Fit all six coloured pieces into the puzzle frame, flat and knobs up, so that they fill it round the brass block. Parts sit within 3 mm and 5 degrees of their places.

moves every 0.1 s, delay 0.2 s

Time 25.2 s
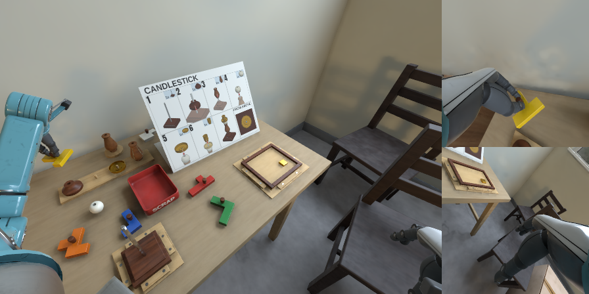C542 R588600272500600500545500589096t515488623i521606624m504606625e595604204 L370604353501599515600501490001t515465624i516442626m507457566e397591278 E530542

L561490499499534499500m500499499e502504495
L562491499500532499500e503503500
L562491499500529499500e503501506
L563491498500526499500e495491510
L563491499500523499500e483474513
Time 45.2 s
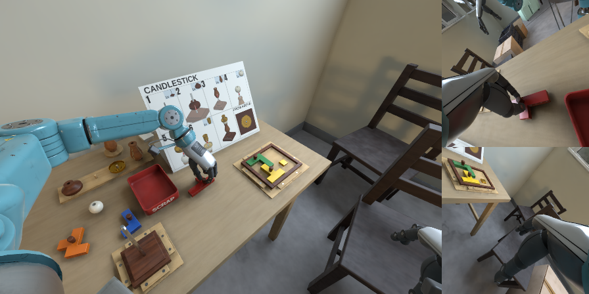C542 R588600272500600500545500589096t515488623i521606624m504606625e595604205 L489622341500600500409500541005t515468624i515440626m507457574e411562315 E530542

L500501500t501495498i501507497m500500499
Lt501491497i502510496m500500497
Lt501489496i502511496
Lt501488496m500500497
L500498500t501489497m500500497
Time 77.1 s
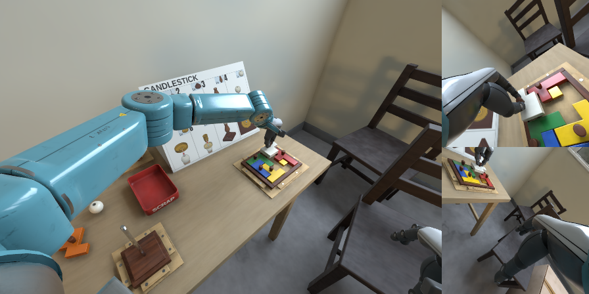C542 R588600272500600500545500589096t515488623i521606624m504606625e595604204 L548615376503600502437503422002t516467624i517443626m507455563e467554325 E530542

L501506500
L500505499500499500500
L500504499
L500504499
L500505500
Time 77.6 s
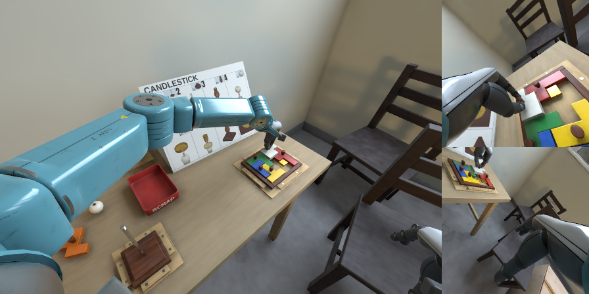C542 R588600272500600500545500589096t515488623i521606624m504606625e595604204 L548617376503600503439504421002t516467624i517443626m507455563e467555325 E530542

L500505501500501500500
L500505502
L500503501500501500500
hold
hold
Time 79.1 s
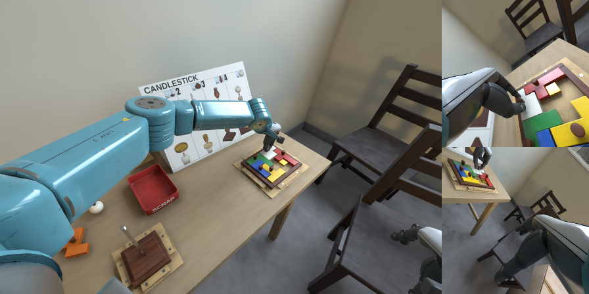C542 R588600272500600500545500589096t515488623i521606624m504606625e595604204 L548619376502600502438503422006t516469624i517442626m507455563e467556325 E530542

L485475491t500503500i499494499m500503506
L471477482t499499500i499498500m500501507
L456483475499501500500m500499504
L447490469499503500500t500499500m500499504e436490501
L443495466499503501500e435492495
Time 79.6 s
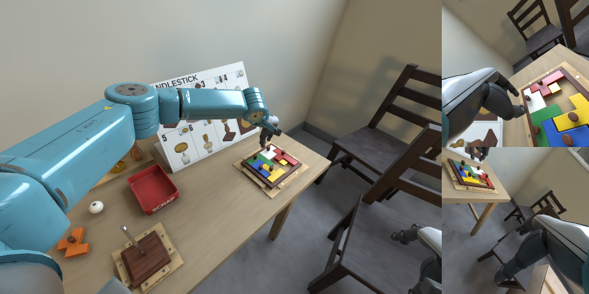C542 R588600272500600500545500589096t515488623i521606624m504606625e595604204 L543610374503600503438504422014t516474624i516433625m507457568e457550328 E530542

L442499465499503501500m500501503e436495488
L442500465499504501500e437497482
L442500465498504501500e440496477
L442501465498504501500e442496471
L442500466499504501500
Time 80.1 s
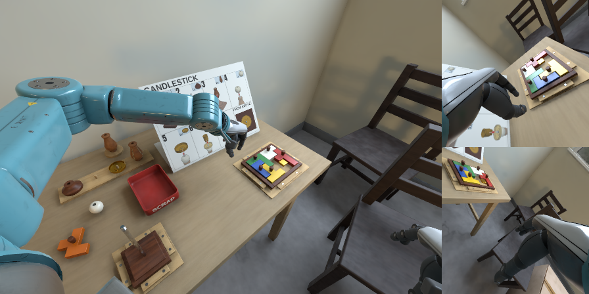C542 R588600273500600500545500589096t515488623i521606624m504606625e595604204 L512606355503600503433504426013t515473624i515433626m507457573e422546323 E530542

L442501466499504501500
L442502465498504501500t500501500
L442501465498505501500
L442500466499505501500
L442501466499504501500e463493426
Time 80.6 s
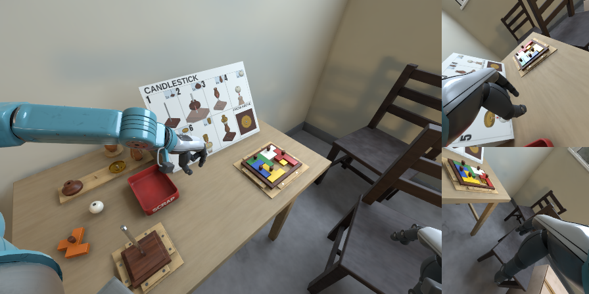C542 R588600272500600500545500589096t515488623i521606624m504606625e595604204 L480606337502600502428503430013t515473624i515433625m507457574e392544302 E530542

L441502466499504501500
L441502467498504501500
L441501466499504501500e493474421
L442501465500504501500e503475424
L444501466499503502500e509483430
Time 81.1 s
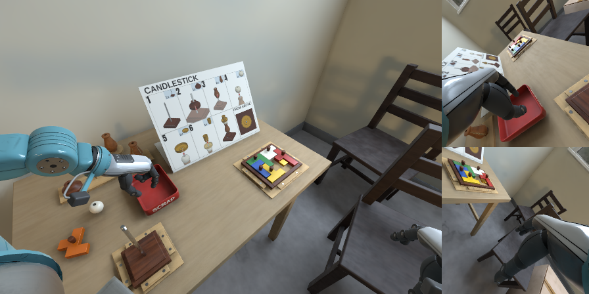C542 R588600272500600500545500589096t515488623i521606624m504606625e595604204 L449606318501600500423501436014t515474624i515433625m507457574e374538262 E530542

L452502472499502501500
L462503478499502500500
L467504481499502500500e510481479
L468506481e510453501
L468510482e509450513
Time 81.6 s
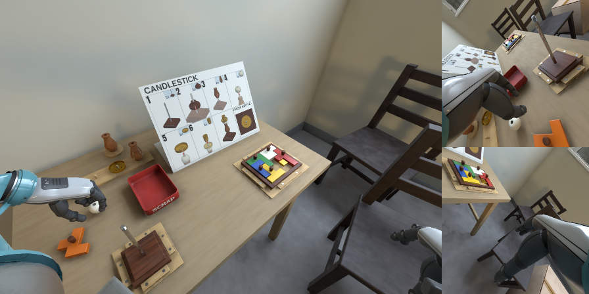C542 R588600272500600500545500589096t515488623i521606624m504606625e595604204 L423607302500600500420501440014t515474624i515433625m507457574e378532228 E530542

L474513487500500501500e505472512
L485514493e500495506
L494510497
hold
hold
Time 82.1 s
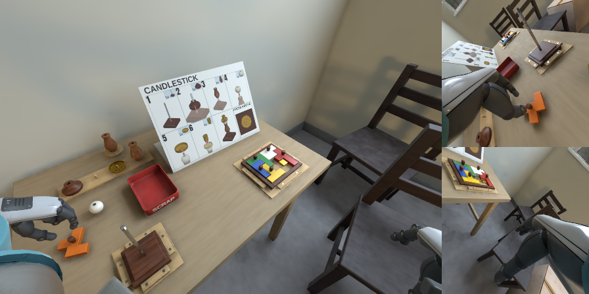C542 R588600272500600500545500589096t515488623i521606624m504606625e595604204 L409612294500600500419500441014t515474624i515433625m507457574e381517230 E530542

hold
hold
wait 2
L501507500
L501514501
L500516501
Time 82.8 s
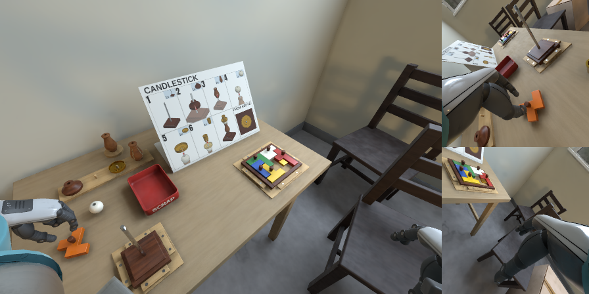C542 R588600272500600500545500589096t515488623i521606624m504606625e595604205 L409614294500600500419500441014t515474624i515433625m507457574e381517231 E530542

L500514500t500498500i500501500
L500512500t500496499i500504499
L500510500t500498500i500503500
L500506500t500496500i500505500
hold
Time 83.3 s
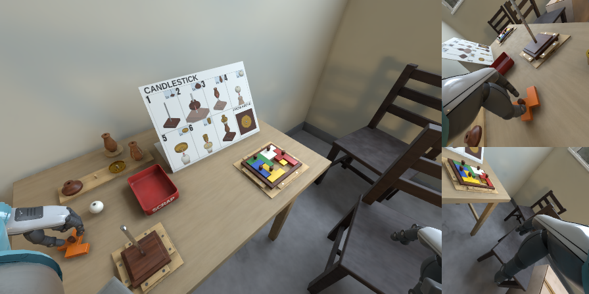C542 R588600272500600500545500589096t515488623i521606624m504606625e595604205 L409621294500600500419500441011t515472624i515435625m507457574e378522234 E530542

Lt500497500i501505500
L500500500t500497500i501505500
Lt500497500i501505500
Lt500496500i500505500
Lt500499500i500502499
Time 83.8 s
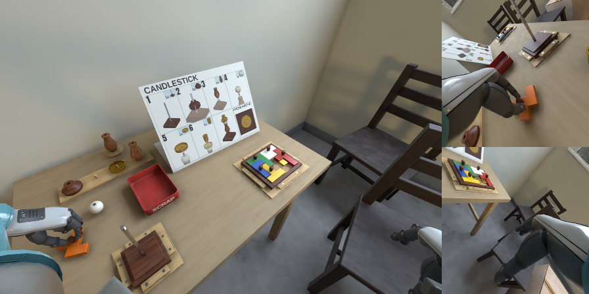C542 R588600272500600500545500589096t515488623i521606624m504606625e595604204 L409622294500600500419500441004t515468624i516441626m507457574e378523234 E530542

L500501500t500496499i500505498m500500499
Lt501492497i502509496m500500497
hold
L500498500t500491497i501509497m500500497
L501489500i501508498m500500497
L503479502m500500497
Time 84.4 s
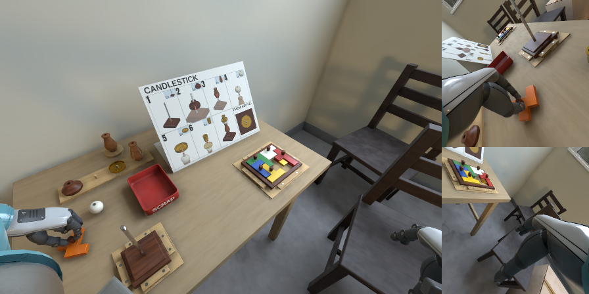C542 R588600272500600500545500589096t515488623i521606624m504606625e595604204 L409622294500600500419500441002t515467624i516443625m507457572e378523234 E530542

L510470507500502500500t501491498m500500497
L519466514500504500500e506475510
L532471523500507500500m500500497e502477529
L544479531500510500500e499483546
L551486535500513500500e499491559
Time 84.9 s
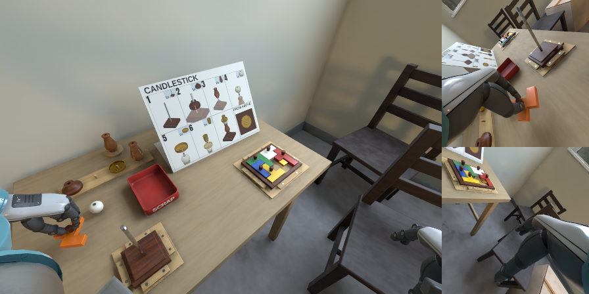C542 R588600272500600500545500589096t515488623i521606624m504606625e595604205 L413610297500600500418500443002t515467624i516443626m507457568e381515235 E530542

L554492535500515500500i501509497m500499497e501497565
L555495534501514499500e506502567
L556496532501512499500
L557495529501508499500
L556494526501506499500e513519550
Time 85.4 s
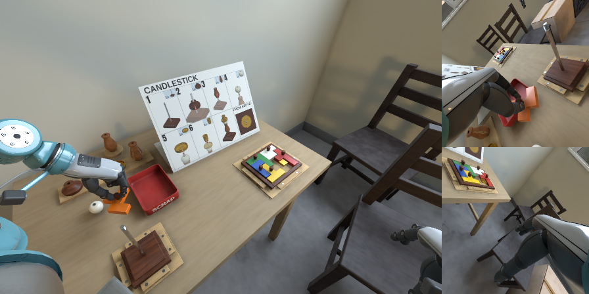C542 R588600272500600500545500589096t515488623i521606624m504606625e595604204 L440603315499600499407499465002t515467624i516443625m507456564e382509267 E530542

L550494522e505533538
L543494518e499547529
L539493516e500565526
L533494514501498499500e501588519
L524496513500496499500e511590513
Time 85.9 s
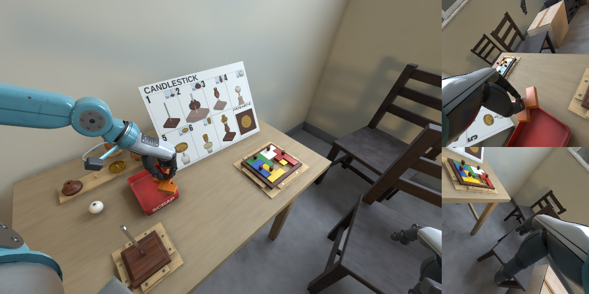C542 R588600272500600500545500589096t515488623i521606624m504606625e595604204 L468600327499600499403499474002t515467624i516443625m507455563e387523292 E530542

L521496512500496500500
L523496510501498500500
L523498509501498500500
L528498513500495500500
L543498520500491500500
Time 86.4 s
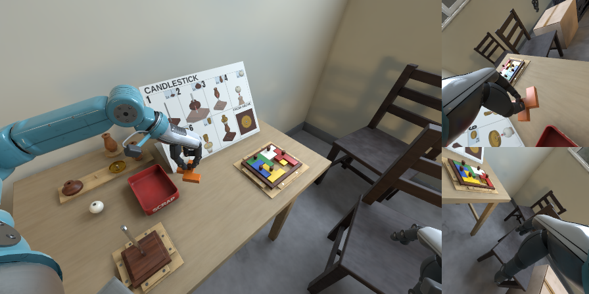C542 R588600272500600500545500589096t515488623i521606624m504606625e596604204 L481598334500600499405500470002t515467624i516443625m507455563e394563301 E530542

L555498525500487500500t502491497
L559499527501483500500
L560502526501480500500
L561505523501477500500
L561507520501475500500
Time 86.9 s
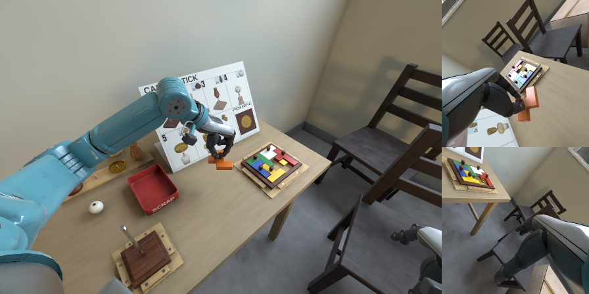C542 R588600272500600500545500589096t515488623i521606624m504606625e596604204 L506597345499600499413499452002t515467624i516443625m507455563e422577314 E530542

L561509517501475499500
L560512515501479499500
L557516512501484500500
L548520509501489500500
L533525506502494499500
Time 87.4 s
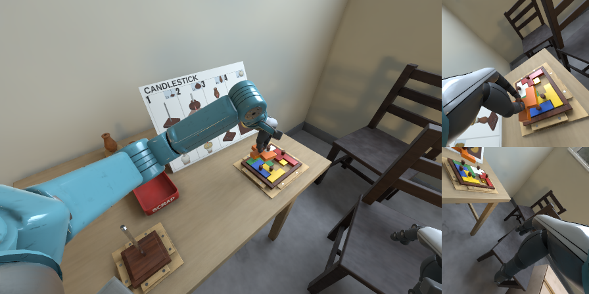C542 R588600272500600500545500589096t515488623i521606624m504606625e596604204 L539601356499600499440499420002t515467624i516443625m507455563e459579318 E530542

L518527503
L507524502
L501516501
L499508500
hold
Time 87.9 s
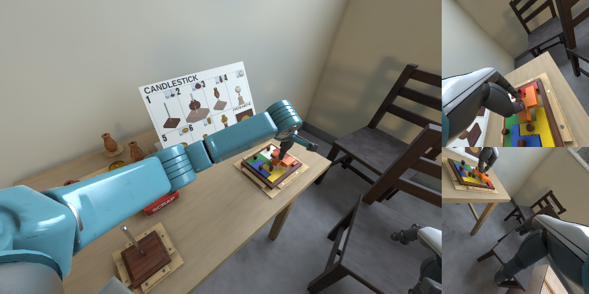C542 R588600272500600500545500589096t515488623i521606624m504606625e596604204 L555613359499600500449500414002t515467624i516443625m507455563e475579313 E530542

hold
hold
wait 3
L500500500500499499500
L500501500500497497500
L500502500500496497500
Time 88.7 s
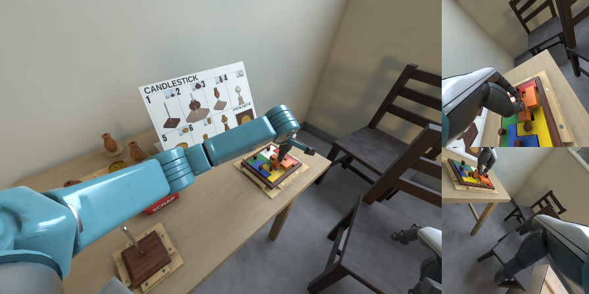C542 R588600272500600500545500589096t515488623i521606624m504606625e596604204 L555615359500600500449500414002t515467624i516443625m507455563e475580313 E530542

L501504500
L501505500
L500505499
L500504499500501500500
L500504500
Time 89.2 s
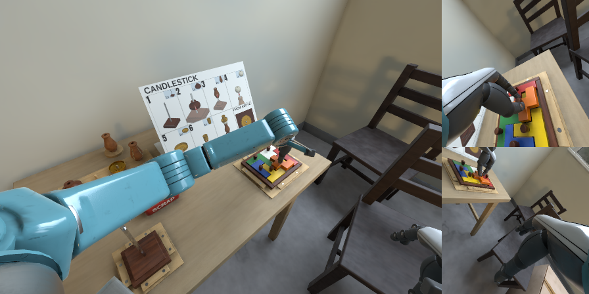C542 R588600272500600500545500589096t515488623i521606624m504606625e596604204 L555616359503600500453502412002t515467624i516443625m507455563e474582312 E530542

L500505500
L499505500
L499505500500501500500
L499504500
hold
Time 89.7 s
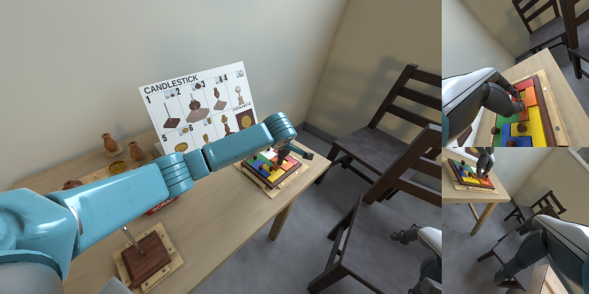C542 R588600272500600500545500589096t515488623i521606624m504606625e596604204 L555619358503600500452502412002t515467624i516443625m507455563e474583311 E530542

hold
hold
hold
L500500501t501495499i501506498
L500499501t500499500i500501500
Lt500501500i500499500
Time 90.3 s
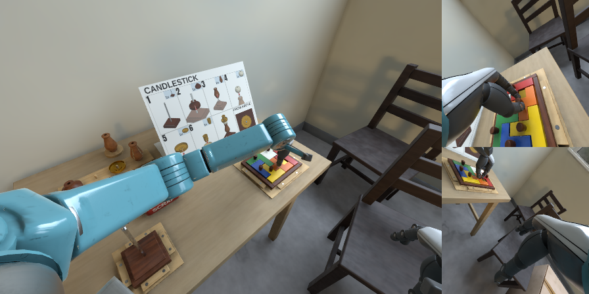C542 R588600272500600500545500589096t515488623i521606624m504606625e596604204 L555620358503600500451502413002t515467624i516443625m507455563e473583311 E530542

L500499500t500501500i500498500
L500498500t500502500i500498500
L500496500t500502500i499497500
L500490500t500506500i499492500m500500502
L499481498t500504500m500503504
L494473493t500502500m500501507
